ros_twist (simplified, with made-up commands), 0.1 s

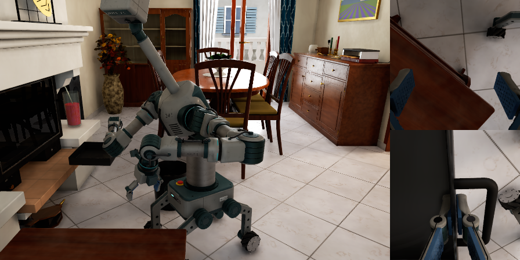R 322 -530 449, 4 -3 -100, -86 51 -5, 3. L 471 361 648, 3 -37 -93, -99 -10 1, 96. Base. Camera 795 1268 1194, -49 -82 -31, -86 51 0

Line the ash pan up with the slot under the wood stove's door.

right_twist: {linear: {x: 0.000, y: -0.003, z: -0.004}, angular: {x: 0.00, y: 0.00, z: 0.00}}
right_gripper: {position: 0.000}
left_twist: {linear: {x: 0.000, y: 0.000, z: 0.000}, angular: {x: 0.00, y: 0.00, z: 0.00}}
left_gripper: {position: 0.096}
cmd_vel: {linear: {x: 0.250, y: -0.033}, angular: {z: -0.04}}
